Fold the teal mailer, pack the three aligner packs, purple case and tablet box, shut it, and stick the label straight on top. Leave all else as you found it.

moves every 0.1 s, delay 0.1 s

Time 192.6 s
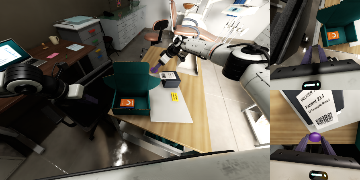C550 R539610395463589527442500419056e582539307 L446602313521592533598479494026e371532248 E493550

R521481466e549476477
R526495455
R528500447
R529500442
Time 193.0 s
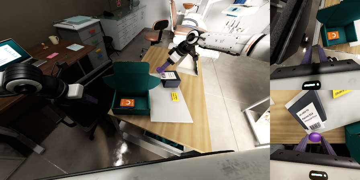C550 R547602383464589527441501419056e602528297 L446601313521592533598479494026e370532248 E493550

R525501436499500500500
R519501434499501500500
R511502431499502500500
R502502431498503500500
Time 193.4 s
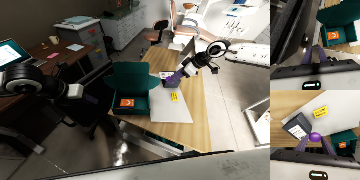C550 R557602356464589528440501420056e624527277 L446601313521592534598479494026e370532248 E493550

R486503435498505500500e518506465
R469504442499506500500e507502485
R452503458499507500500e492493516
R439503474499508500500e476484546
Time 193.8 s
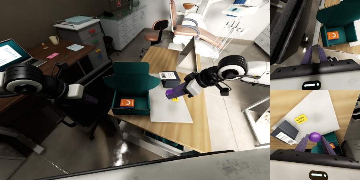C550 R552603328466589531435501424056e633531261 L446602313521592534598479494026e370532248 E493550

R433504487499508500500e458482564
R432503495499507501500e444486566
R433502502500506501500e439489559
R434502508500505501500e434495550
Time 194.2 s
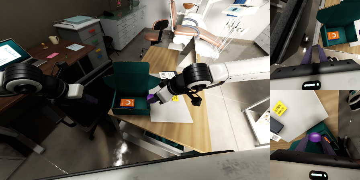C550 R520604320471590533426501433056e616523286 L446601313521592534598480494026e371532248 E493550

R435504511500504501500e434500540
R438507512500503501500e437504530
R454521512500502501500e452514520
R472534510e469524512
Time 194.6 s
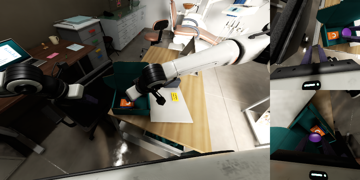C550 R493607325472590535422501437056e586522304 L446601313521592534598480494026e371531248 E493550

R488536507501501502500e484524506
R497530504
R500519502
R501511501
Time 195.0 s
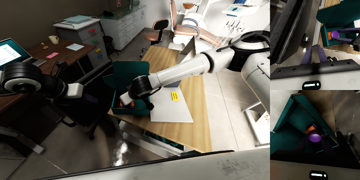C550 R488620327471589536422500438056e576531308 L446600313521592533598480494026e370531248 E493550

R501505501
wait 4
R500500500500500500515
hold
hold
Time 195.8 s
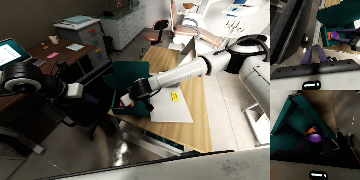C550 R488622327471589536422500438056e576533308 L446601313521592534598480494026e370531248 E493550

hold
hold
hold
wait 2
R501490499
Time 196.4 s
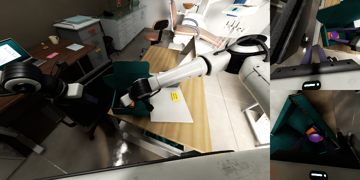C550 R488622327471589536422500438071e576533308 L446601313521592534598480494026e370531248 E493550

R504470497
R515459493499501500500
R531462487e532471487
R547474485499502499500e545479481
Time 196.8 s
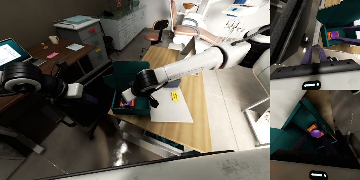C550 R493610325471589535421499438071e581527306 L447601313521592534598479494026e371531248 E493550

R559488485498504499500e555491474
R566498487496505499500e561500465
R568500490495506498500e560503458
R569502494494510497500e553505455
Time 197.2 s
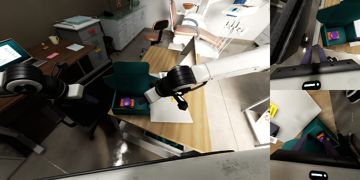C550 R515605319473590535418498442071e604522295 L446601313521592534598479494026e370532248 E493550

R569503500492514497500e545507454
R569504506489517497500e534508458
R569505512487520496500e526509465
R563509520486522495500e511505484
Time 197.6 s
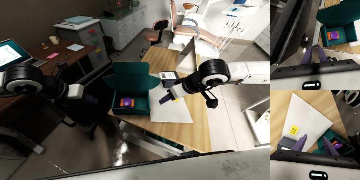C550 R548606320484595526407495463071e625525275 L446601313521592534598479494026e370532248 E493550

R551514529485525495500e496499507
R536518536486525495500e482496527
R520521539487523495500e472495538
R509519534490518496500
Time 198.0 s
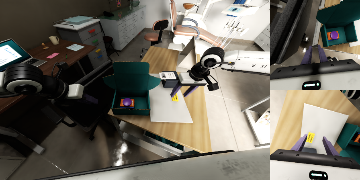C550 R567612333496600509400496498071e625526275 L446602313521592534598480494026e370532248 E493550

R504513524494512497500
R502507514497506498500
hold
hold
